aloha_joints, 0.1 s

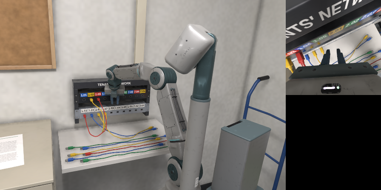R joints 11 26 17 78 -27 60 50, 681 -56 210, 34 -25 -90, -60 -80 0, 22. Torso joints 373. Base. Camera -416 627 660, 74 -61 -30, -62 -78 5
[0.200, 0.448, 0.299, 1.357, -0.469, 1.046, 0.872, 0.20, 0.373, 0.000, 0.000, 0.000]

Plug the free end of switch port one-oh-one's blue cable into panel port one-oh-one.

[0.215, 0.439, 0.199, 1.461, -0.485, 1.005, 1.078, 0.20, 0.373, 0.000, 0.000, -0.001]
